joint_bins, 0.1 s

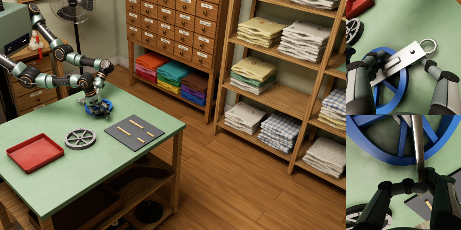R joints 46 -8 52 -2 -86 -29, 688 -151 21, 22 7 -97, 81 54 22, 0, tips 0 28 104, 12 34 146, -12 37 147. L joints 43 -11 47 39 -100 -38, 560 -30 37, -26 -69 -67, -69 62 -37, 77, tips 0 47 146, 12 -44 146, -12 -48 147. Torso joints 660. Base. Camera 1434 -1553 1087, -19 81 -56, 97 25 4

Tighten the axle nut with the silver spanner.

124 127 135 125 125 135 0 128 128 128 128 128 128 128 128 128 128 128 128 128 128 128 125 128 128 128 128 128 128 128 129 128 128 128 128 128
